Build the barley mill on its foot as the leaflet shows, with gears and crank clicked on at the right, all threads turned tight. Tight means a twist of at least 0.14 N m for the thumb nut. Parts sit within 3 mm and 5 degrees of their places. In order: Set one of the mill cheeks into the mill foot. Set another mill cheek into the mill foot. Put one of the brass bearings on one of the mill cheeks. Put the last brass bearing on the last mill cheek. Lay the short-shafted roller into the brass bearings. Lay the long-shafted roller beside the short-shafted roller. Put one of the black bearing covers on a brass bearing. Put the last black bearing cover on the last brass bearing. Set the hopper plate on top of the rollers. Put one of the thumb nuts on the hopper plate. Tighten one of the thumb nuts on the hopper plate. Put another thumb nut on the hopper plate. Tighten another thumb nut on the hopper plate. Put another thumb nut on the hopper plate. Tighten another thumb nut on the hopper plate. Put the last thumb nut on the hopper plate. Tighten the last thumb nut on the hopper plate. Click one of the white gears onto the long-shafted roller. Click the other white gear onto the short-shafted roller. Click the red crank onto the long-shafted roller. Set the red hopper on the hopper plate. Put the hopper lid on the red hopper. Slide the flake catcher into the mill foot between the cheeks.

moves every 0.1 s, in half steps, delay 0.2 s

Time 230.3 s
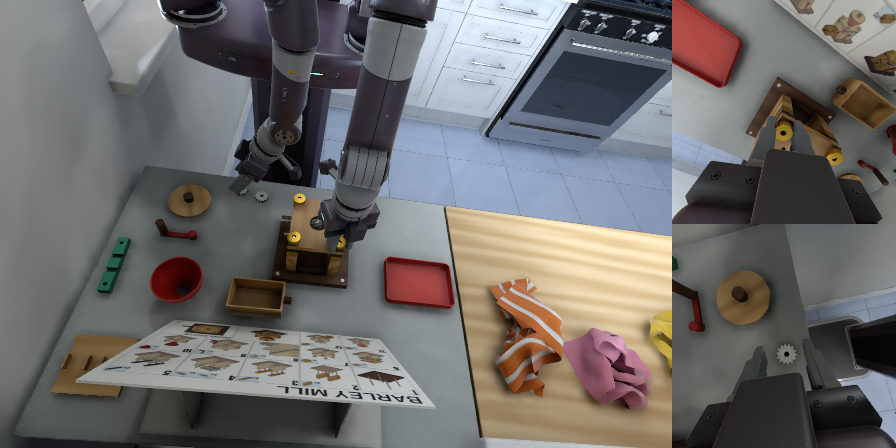C556 R463668389450587505508499600052e490549388 L524646334500600499402500478024e528529371

L502498510501606498500
L503498508501608498500
L503498508501608498500
L504498509501610498500
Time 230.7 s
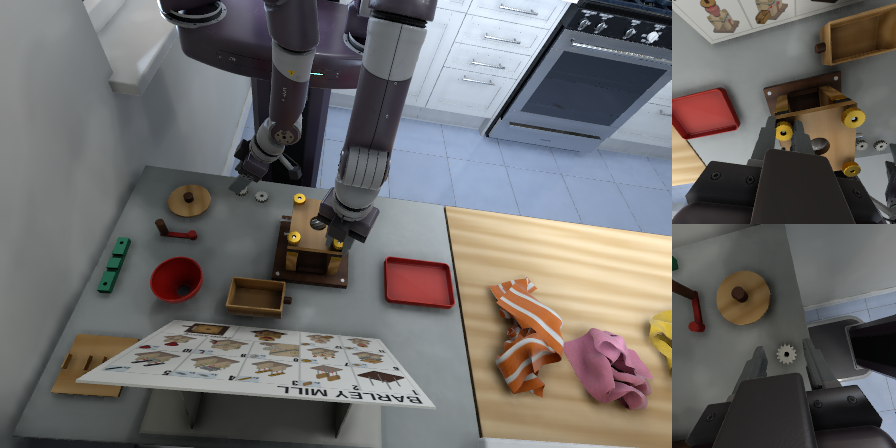C556 R463668389450587505508499600052e490549388 L524646334500600499415500553024e528529371

L504498509501608498500
L505498507501608498500
L505498507501608498500
L505498507499610497500
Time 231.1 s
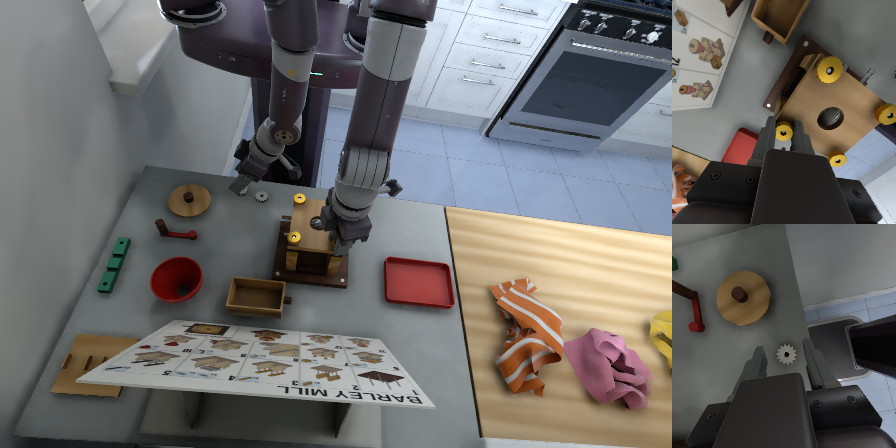C556 R463668389450587505508499600052e490549388 L524646334499600499478500598024e528529371

L504498504499610497500
L504498504501608498500
L504498504500608500500
L504498504500608500500
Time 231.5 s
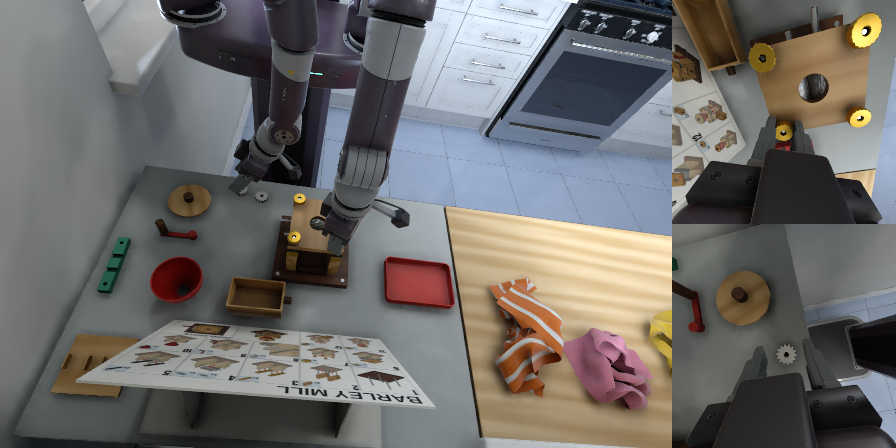C556 R463668389450587505508499600052e490549388 L524646334500600500553500585024e528529371

L504498504501600498500
L503498504498564499500
L503498504500526500500
hold
